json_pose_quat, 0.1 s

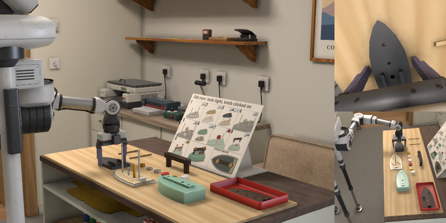R 676 276 24, 0 -1 -100, 100 0 0, 100. Base. Camera -355 -1483 580, 59 79 -17, 80 -60 0
{"arm": {"position": [0.676, 0.276, 0.024], "rotation": [0.001, 0.706, 0.708, -0.003], "gripper": 0.100}, "base": [0.000, 0.000, 0.000]}

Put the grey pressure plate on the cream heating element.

{"arm": {"rotation": [0.001, 0.705, 0.709, -0.003], "gripper": 0.078}}
